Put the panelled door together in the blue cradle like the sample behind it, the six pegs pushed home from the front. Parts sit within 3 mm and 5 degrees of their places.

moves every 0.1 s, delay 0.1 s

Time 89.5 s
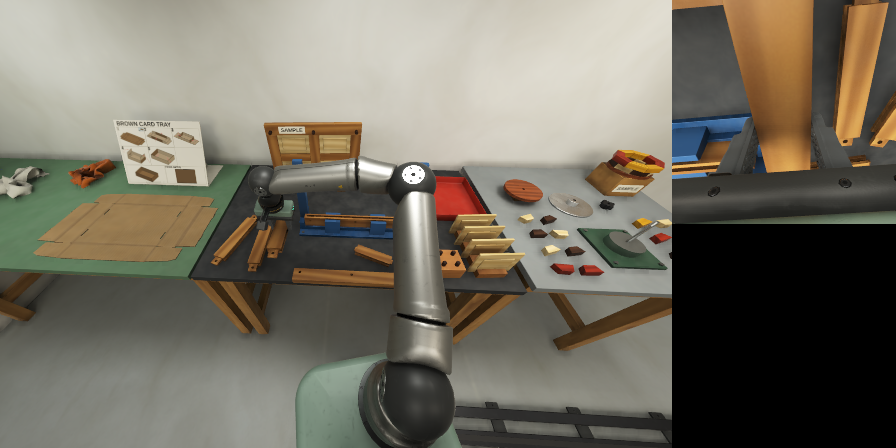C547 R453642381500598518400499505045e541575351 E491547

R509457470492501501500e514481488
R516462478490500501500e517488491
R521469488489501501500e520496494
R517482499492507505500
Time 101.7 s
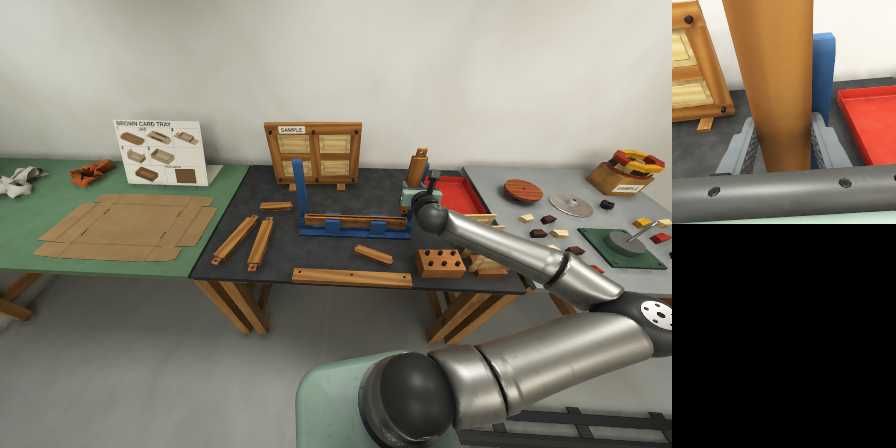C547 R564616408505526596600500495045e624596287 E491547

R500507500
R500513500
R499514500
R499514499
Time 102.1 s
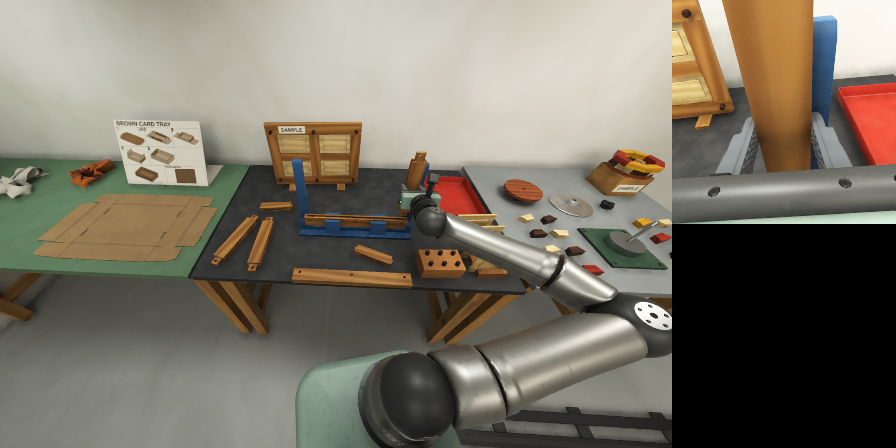C547 R564621408505526596600500495045e624600287 E491547

R500513500
R500511500
R500506500
hold
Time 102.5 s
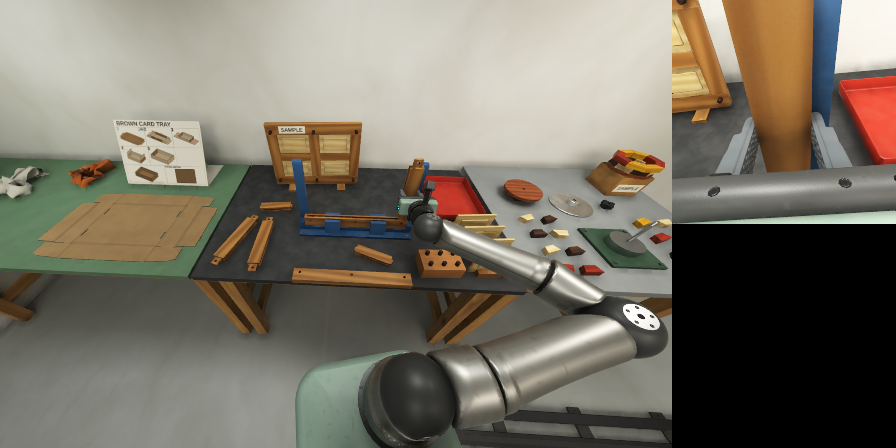C547 R564626408505526596600500495045e625604288 E491547

hold
R500490500
R500481499
R500479499
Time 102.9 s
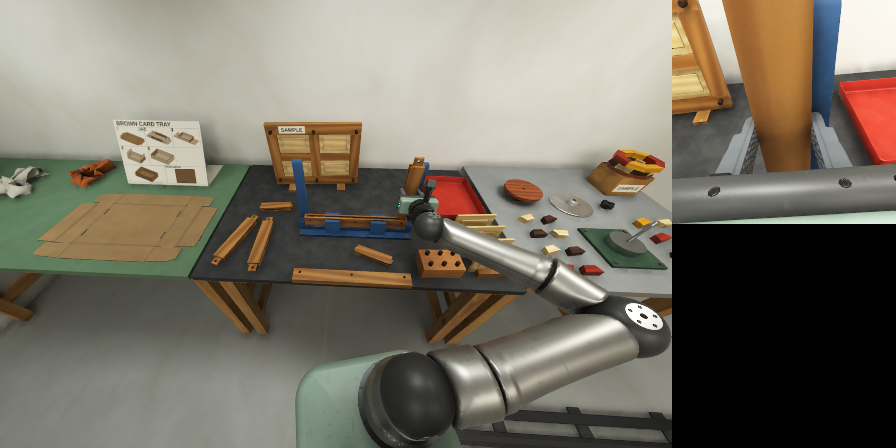C547 R564621408505526596600500495045e625600287 E491547

R500481500
R500489500
R500496500
hold
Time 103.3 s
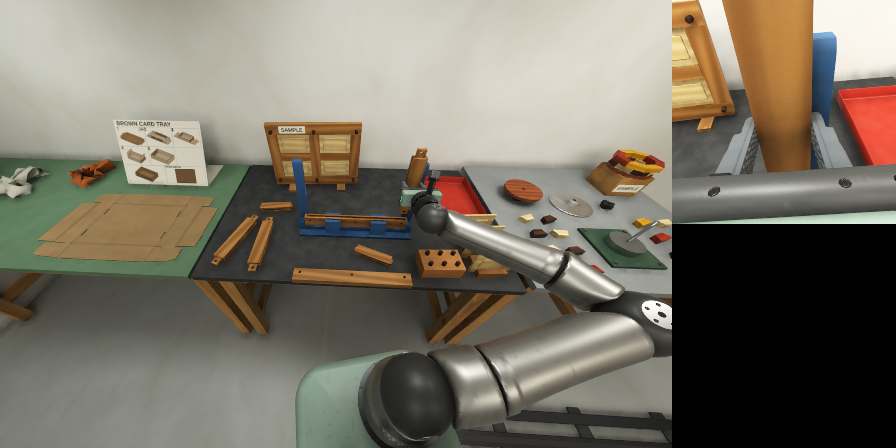C547 R564616408505527596600500495045e624596287 E491547

hold
R500507500
R501513500
R501515500
R500514500e503518502
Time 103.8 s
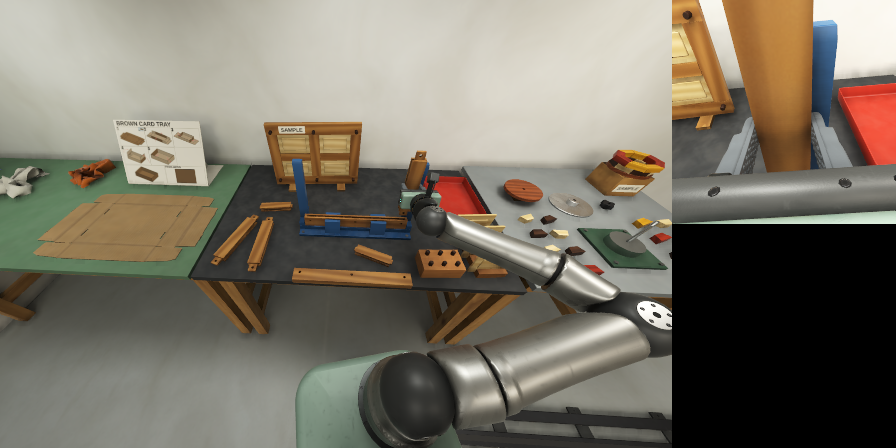C547 R564619408505526596600500495045e624598287 E491547

R500512500e502517502
R500511500e501509501
R499506500500499500500
R499502500
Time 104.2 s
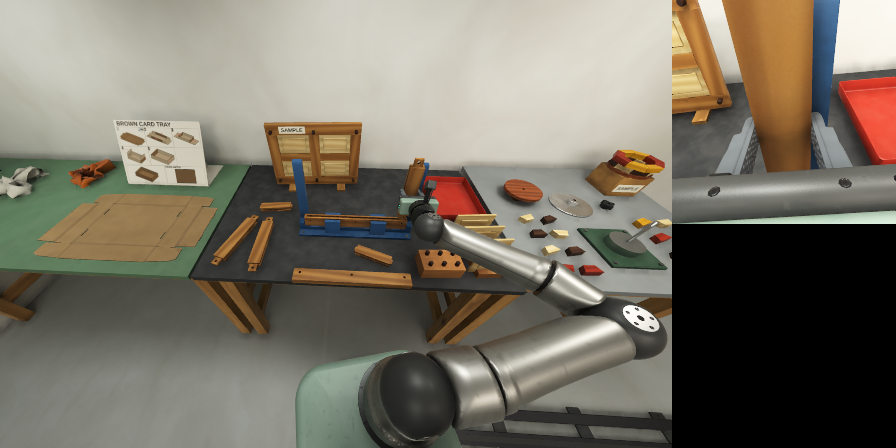C547 R564625408505526596600500495045e625604288 E491547

hold
hold
R501490500
R501480499
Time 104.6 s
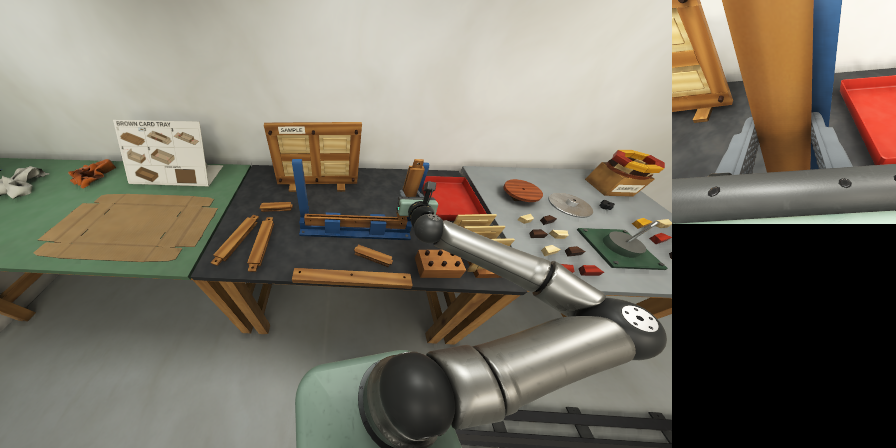C547 R564625408504527596600500496045e625605287 E491547

R500478499
R499481500
R500489500
R500496500501500500500
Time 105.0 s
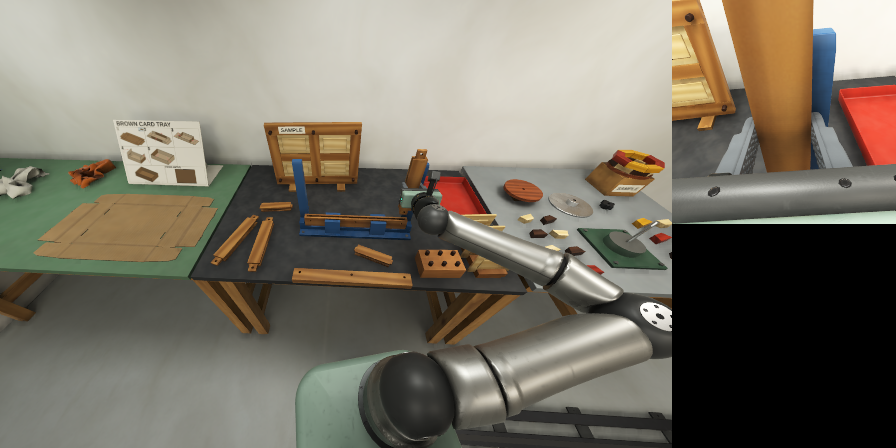C547 R564617408504527596600500496045e624596286 E491547

hold
hold
R500507500
R500514500
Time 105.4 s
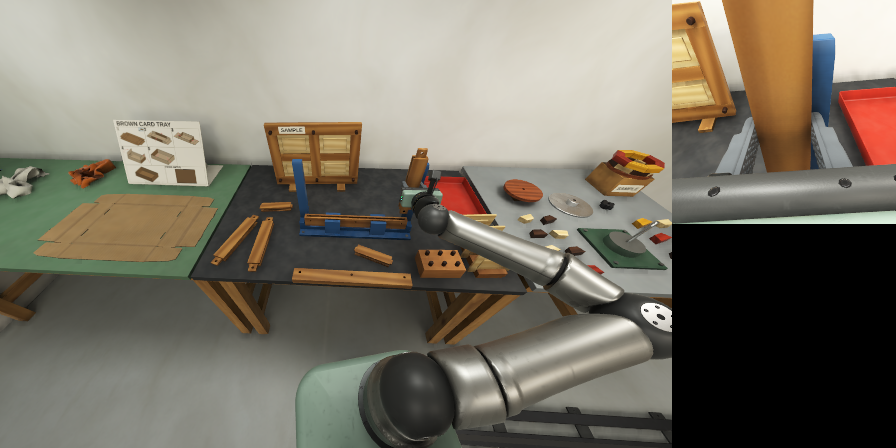C547 R564618408504526596600500496045e624598286 E491547

R500516500
R500516500
R500513500
R500512500
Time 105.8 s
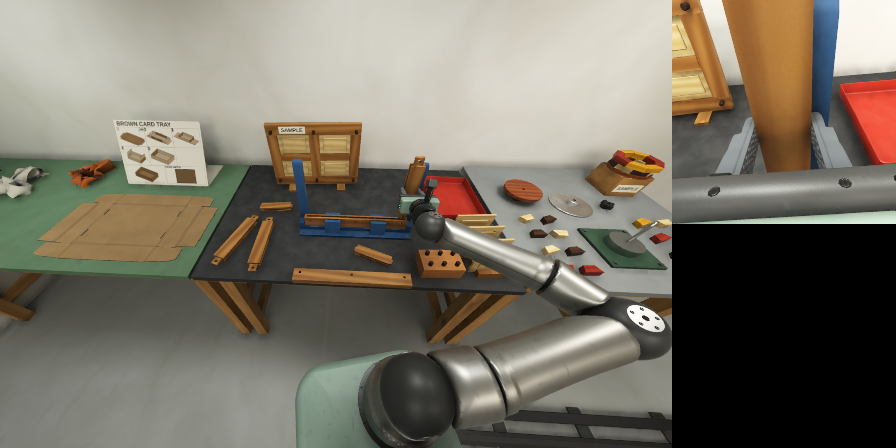C547 R564624408504526597600500496045e625603287 E491547

R500512500
R500512500
R500513499
R500512500
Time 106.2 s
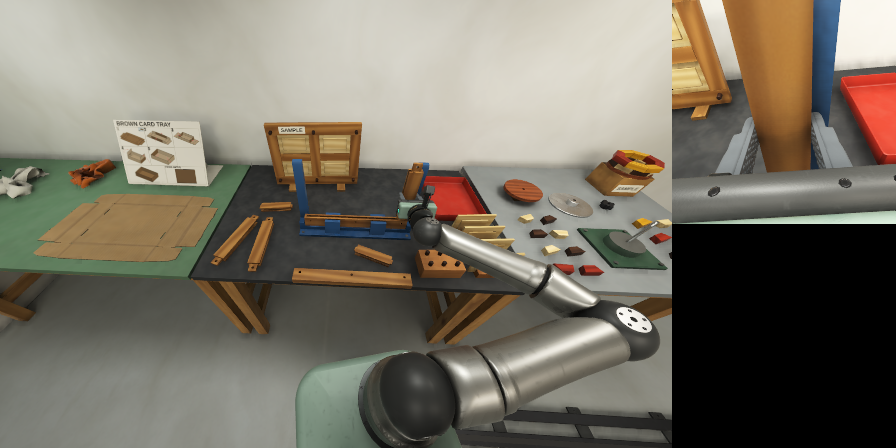C547 R564629408504526596600500496045e625607288 E491547

R500507500
hold
hold
R500501500499501500515
